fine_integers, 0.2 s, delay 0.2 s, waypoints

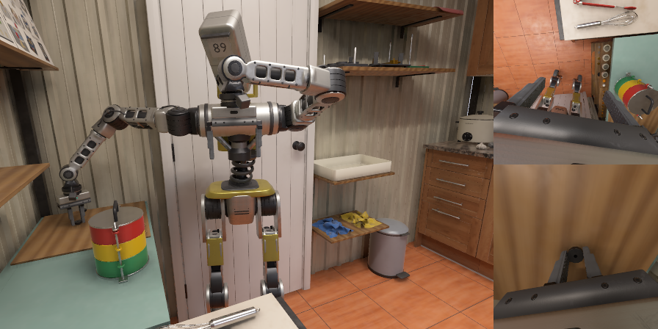R -10 -683 25, 0 0 -100, 65 -76 0, 27. L 403 -32 364, 0 0 -100, 0 -100 0, 110. Base. Camera 1109 -59 503, -97 8 -23, 9 100 -3
-1008,-68259,2456,29429,10915,38,2737,40260,-3163,36404,-31414,-9,-4,11000,0,0,0

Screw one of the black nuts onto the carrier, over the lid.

1740,-59157,8557,24916,19081,-34,2415,40233,-3189,36398,-31416,-8,-4,11000,0,0,1
